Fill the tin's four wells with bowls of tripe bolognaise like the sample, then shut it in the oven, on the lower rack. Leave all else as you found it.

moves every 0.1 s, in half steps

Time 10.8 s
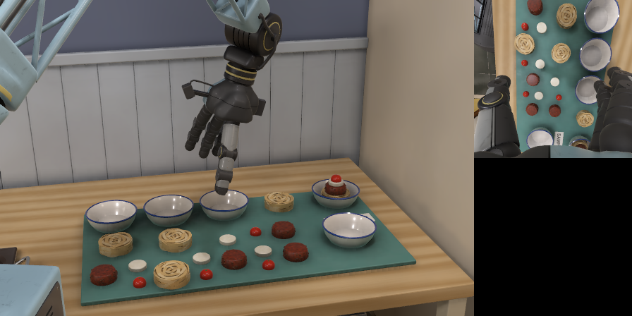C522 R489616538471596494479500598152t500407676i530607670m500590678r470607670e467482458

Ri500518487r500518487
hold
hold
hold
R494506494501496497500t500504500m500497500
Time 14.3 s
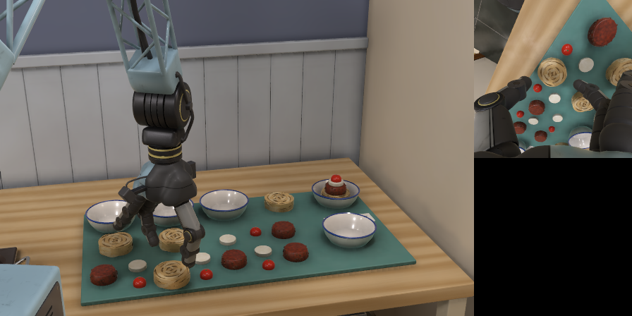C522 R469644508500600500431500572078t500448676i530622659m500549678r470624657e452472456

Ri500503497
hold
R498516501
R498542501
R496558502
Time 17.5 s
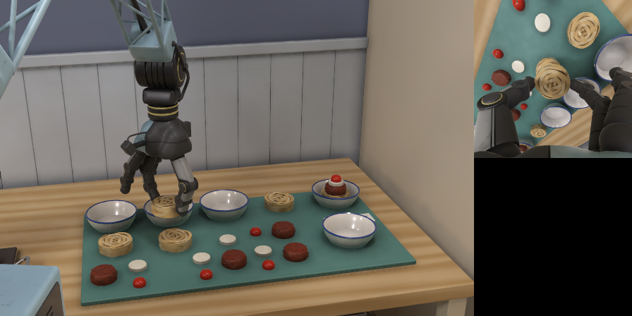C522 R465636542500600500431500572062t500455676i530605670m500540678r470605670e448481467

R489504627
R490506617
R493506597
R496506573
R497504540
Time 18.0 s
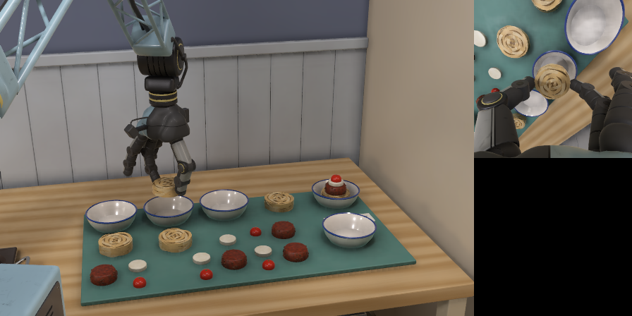C522 R462638570500600499431500572062t500455676i530605670m500540678r470605670e445497480

R499500514
hold
hold
hold
R498530501
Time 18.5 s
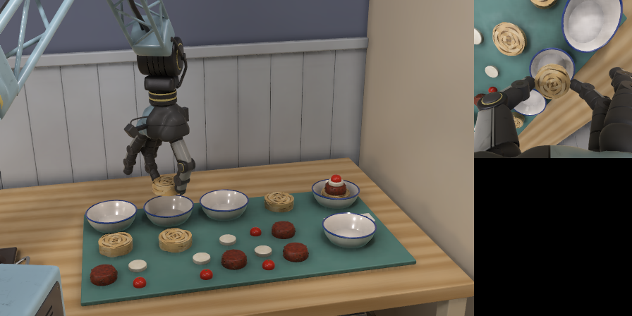C522 R462638571500600500431500572062t500455676i530605670m500540678r470605670e445498481

R497558499
R496570497
R499552498
R499526498
hold
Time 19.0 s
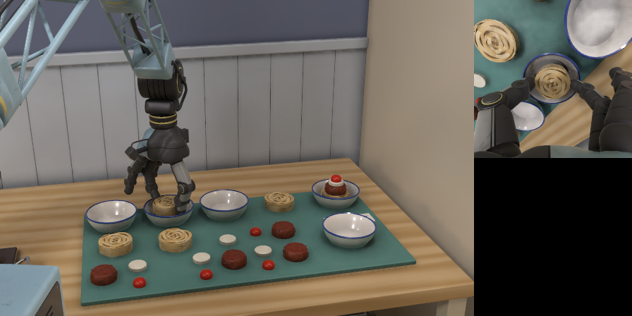C522 R462650570500600500431500572061t500455676i530605670m500540678r470605670e445505485

hold
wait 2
Rm500496500
R500496500t500501500m500499500
R500494500t500499500m500501500
R500490500
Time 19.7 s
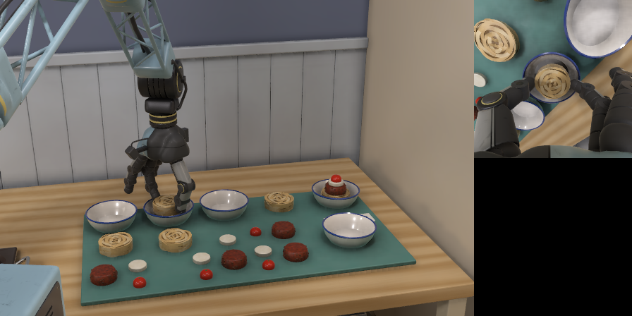C522 R462650571500600500431500572063t500455676i530605670m500541678r470605670e445505484

R498472496t500499500m500501500
R492452489500496500500t500498500
R471448463500482500500t500495500i500509495m500505500r500509495
R450462436500468500500t500493500i500512493m500508500r500514491
R433478413500460500500t500495500i500513491r500514490
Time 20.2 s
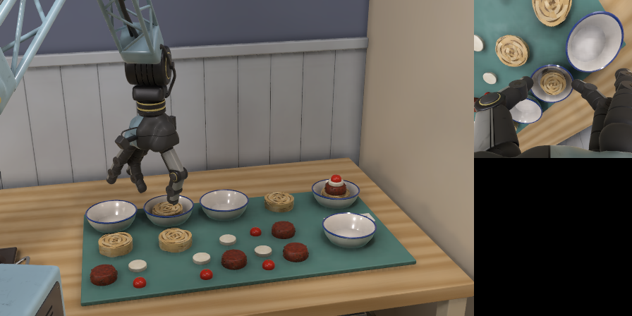C522 R457641564500600501423499564071t500451676i530613666m500546678r470613666e444494478

R424488405498458501500i500510492r500510492
R424502405498458501500i500507494r500506495
R427514412498460501500i500505496r500504497
R442520427498466501500
R457518446498474501500
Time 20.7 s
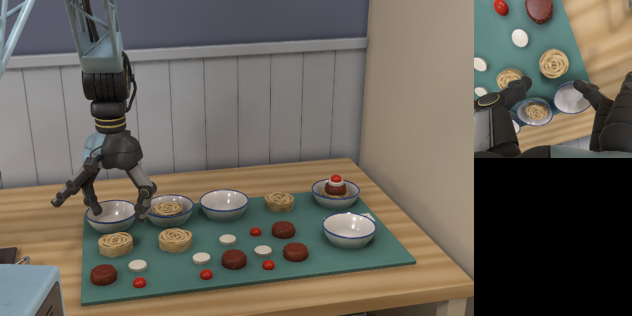C522 R438642540500600501405499531077t500448676i530625657m500549678r470625657e440481470

R478512471
R492506489
R499500498500500500500
hold
hold
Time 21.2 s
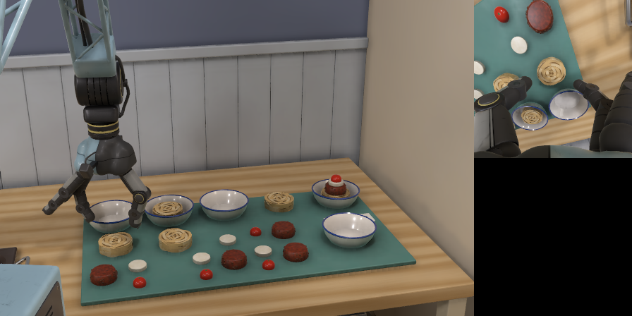C522 R436643538500600501404500528077t500448676i530625657m500549678r470624657e439480469

R501530502
R501558502
R500570500
R501552502
R500528500
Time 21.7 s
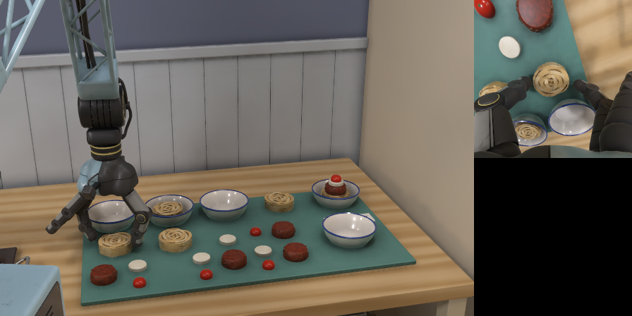C522 R437655538500600500404500528077t500448676i530625657m500549678r470624657e439488475

R500510500
hold
hold
hold
Rt500502500m500498500
Rt500505500m500495500
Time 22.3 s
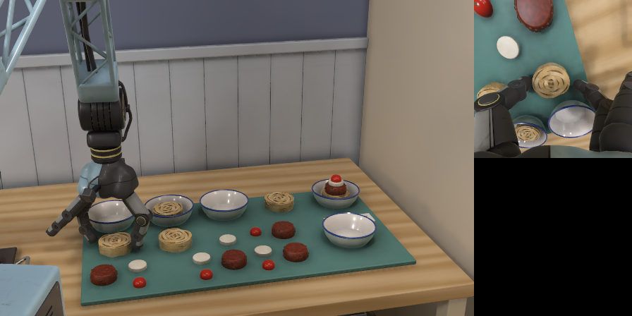C522 R436656538500600501404500528076t500449676i530625657m500549678r470624657e439489476

hold
Rt500505500m500495500
Rt500505500m500495500
Rt500505500m500495500
Rt500505500m500495500
Rt500501500m500498500
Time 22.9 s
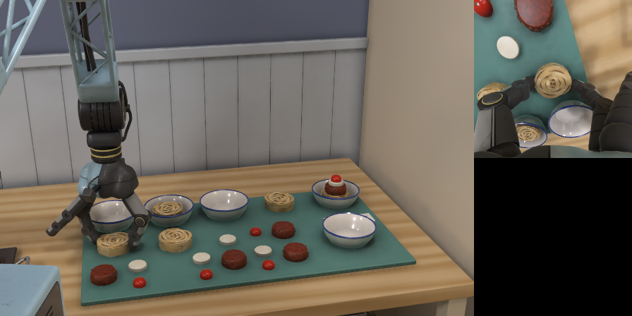C522 R436656538500600501404500528063t500455676i530625657m500542678r470624657e439489476

Rt500503500i500497502m500494499r500497502
Ri500494505r500494505
R500496500t500504500i500493506m500493499r500493506
R500476504t500505499i500492506r500492506
R499448510i500492506r500492506
R493420529500498500500
R488410550500496500500i500494504r500494504
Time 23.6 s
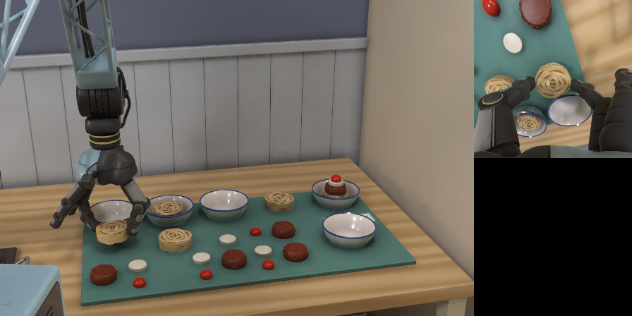C522 R436647540500600501404500527061t500456676i530613667m500541678r470612667e439484472

R482434585498490501500
R477466605498484501500
R478494603498482501500i500497502m500493499r500497501e487552543
R480500581500486500500e484544538
R488498545i500498501r500498501e491526521
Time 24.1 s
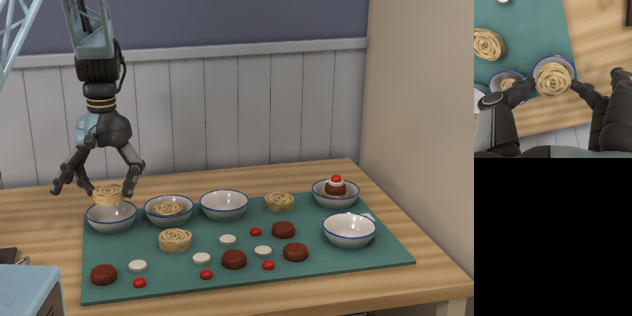C522 R431638562499600499401499516060t500457676i530607670m500541678r470606670e437490477

R496498518502498499500
hold
hold
R500530500
R503558501
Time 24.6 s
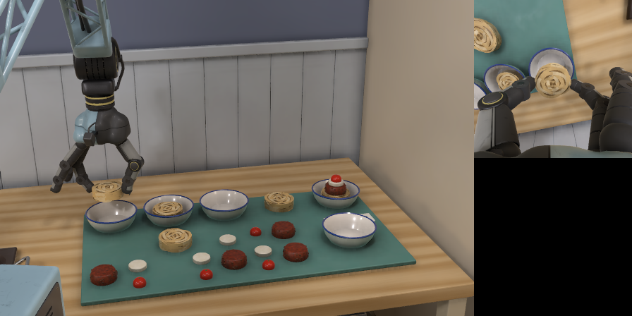C522 R430639565500600500401500515060t500457676i530606671m500541678r470606671e436492479

R502570499
R501552502
R502528499
hold
hold
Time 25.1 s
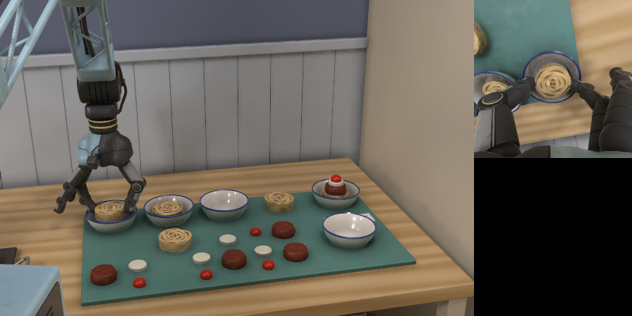C522 R431650565500600500401500515060t500457676i530606671m500540678r470605671e437499483

hold
hold
R500498500t500502500m500497500
Rt500499500m500499500
R500494500m500501500
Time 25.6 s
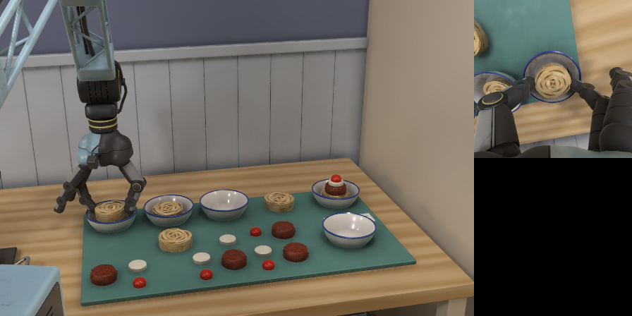C522 R431650565500600500401500515062t500456676i530606671m500541678r470605671e437499483

R500490500t500499500
R505470497t500499500m500501500
R515450490500496500500t500498500i500501499m500502500r500501499
R546448471500490500500t500495500i500510494m500505500r500510494
R576462448500484500500t500493500i500514491m500507500r500513491
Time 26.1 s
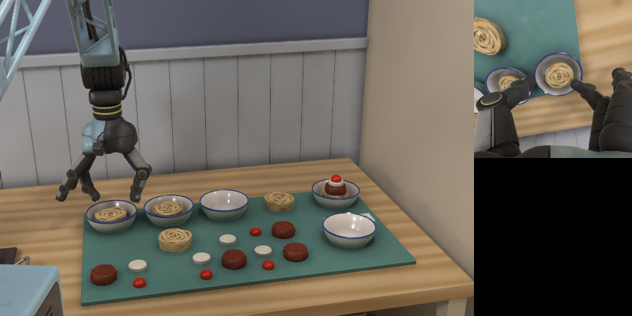C522 R436641561500600500401500511069t500453676i530613667m500545678r470611667e439493479

R603480433500480500500i500513490r500513490
R610490430500478500500r500510492
R606504431498480501500i500505496
R597514436498482501500i500506494r500504497
R582520446500484500500
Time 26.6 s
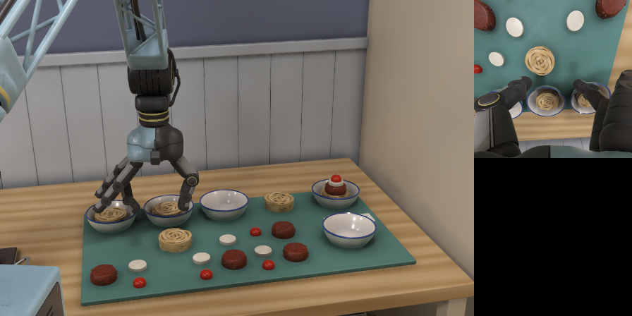C522 R462641545500600500400500493077t500448676i530620661m500549678r470624657e457486468

R562518460500488500500
R532510480500494500500i500503497
R511506492i500503497
Ri500506495
hold
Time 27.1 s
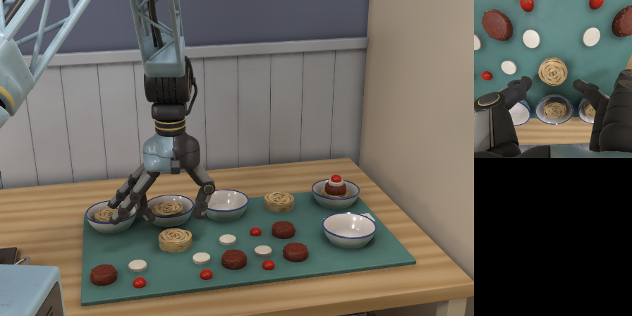C522 R468643541500600501401500489077t500448676i530618662m500549678r470624657e463486465

Ri500507493
R500516500i500503497
R498544501i500502498
R498562501
R498560501i500504496
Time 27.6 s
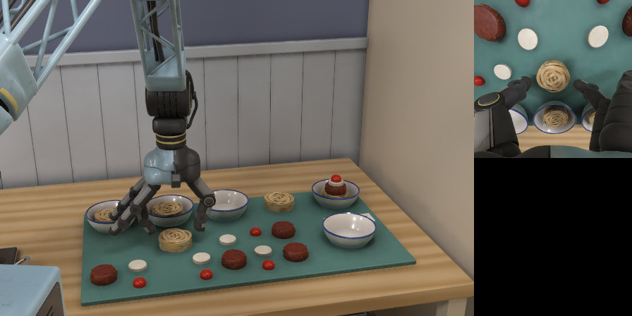C522 R468652541500600500401500489077t500448676i530622659m500549678r470624657e463491468

R499540498
R499518498
R500504500i500504496
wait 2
Rt500502500i500503497m500498500
Rt500505500m500495500
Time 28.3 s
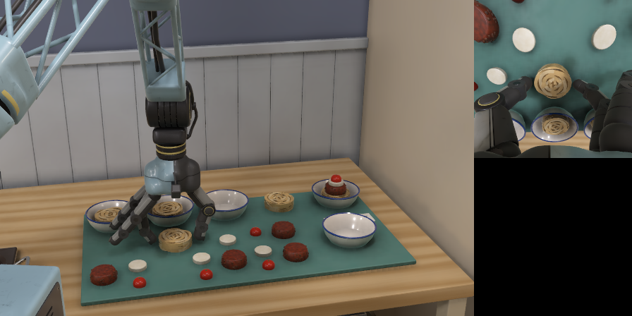C522 R468656541500600500401500489076t500449676i530621660m500548678r470624657e463494471

hold
Rt500505500m500495500
Rt500505500m500495500
Rt500505500m500495500
Rt500501500m500499500
Rt500503500i500503498m500495499r500498502
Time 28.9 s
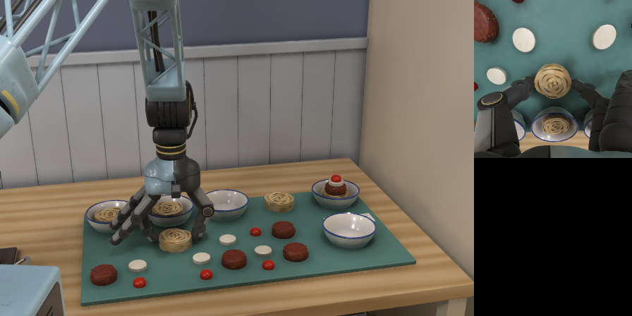C522 R468656541500600500401500489065t500455676i530621660m500543678r470624657e463494471

R500496500i500499501m500493499r500494505
R502474504t500504500i500496503r500493506
R507446510t500505499i500494505r500493505
R516420521500504500500i500495504m500494499r500493505
R525412534500512500500i500494504r500493505
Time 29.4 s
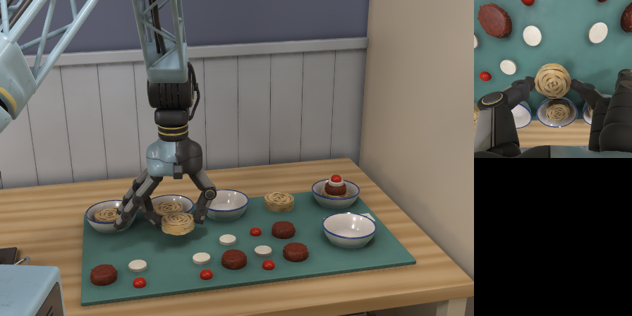C522 R470644543500600501400500491062t500456676i530616664m500541678r470614665e463490467

R535432547500528500500i500496503r500492505
R541460555498544501500i500496503r500493504
R547486561498554501500i500496503r500495503
R550494568500556500500i500498501r500497502
R551498570500556500500
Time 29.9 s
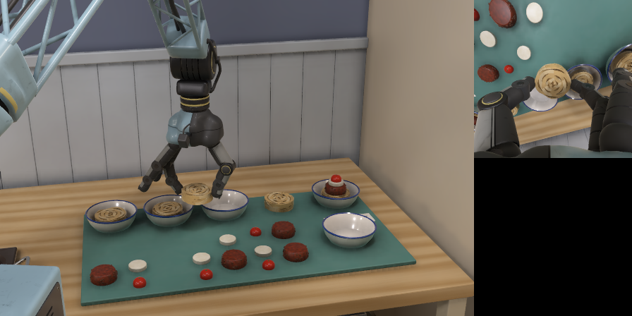C522 R481636558499600500405499531062t500456676i530610669m500541678r470606671e463493470

R551500570500556500500i500499500
R550504568499554498500i500497502
R546506564501552497500
R537506553501544497500i500496502
R528506539502532499500i500498501
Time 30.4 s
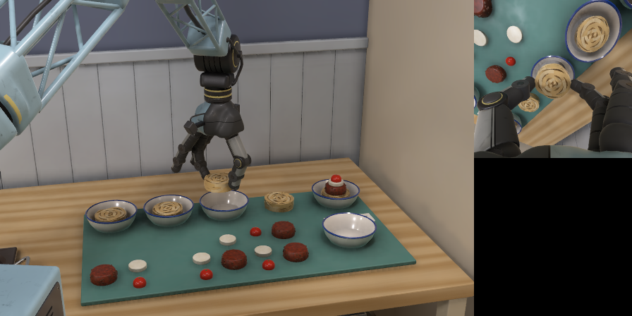C522 R492637574500600500427500569062t500456676i530606671m500541678r470605671e462507480

R517502523502518499500
hold
hold
hold
hold
